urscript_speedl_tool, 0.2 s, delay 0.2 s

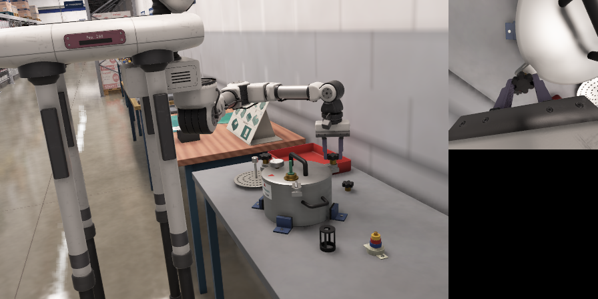R 334 478 1401, 0 100 0, -98 0 22, 39. Base. Camera 660, -3 29 96, 100 9 0

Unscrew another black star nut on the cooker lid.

speedl(in_tool([0.004, -0.001, -0.001, 0.00, 0.00, -0.64]), a=5)
rq_move(138)
set_base([0.000, 0.000, 0.00])
